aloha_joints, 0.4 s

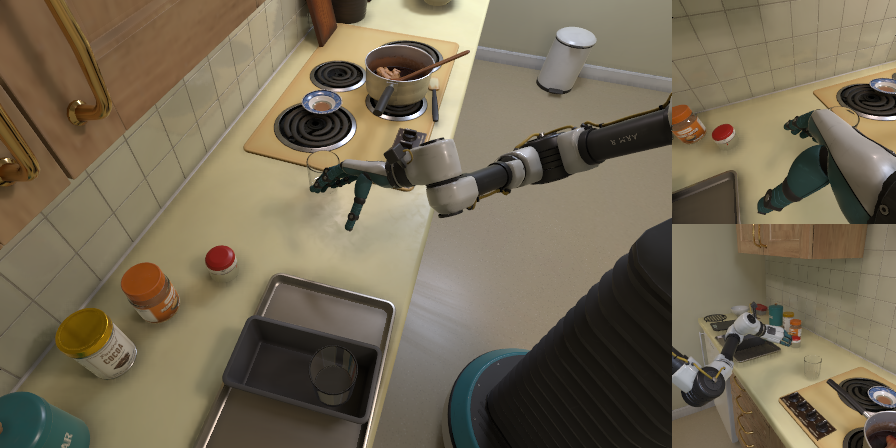R joints 3 39 105 -3 -67 108, 512 -494 146, 69 8 -72, 17 -98 5, 96, tips 15 -12 123, 21 104 125, 4 106 125, -13 107 122, -27 102 103. Torso joints 450. Camera 737 -9 752, -27 -56 -78, -90 43 0
[0.057, 0.688, 1.837, -0.047, -1.165, 1.878, 1.00, 0.015, -0.012, 0.123, 0.021, 0.104, 0.125, 0.004, 0.106, 0.125, -0.013, 0.107, 0.122, -0.027, 0.102, 0.103, 0.450]

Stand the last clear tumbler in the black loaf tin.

[-0.020, 0.884, 1.755, -0.030, -1.266, 2.182, 1.00, 0.015, -0.012, 0.123, 0.021, 0.105, 0.124, 0.004, 0.106, 0.125, -0.013, 0.107, 0.122, -0.028, 0.104, 0.102, 0.450]
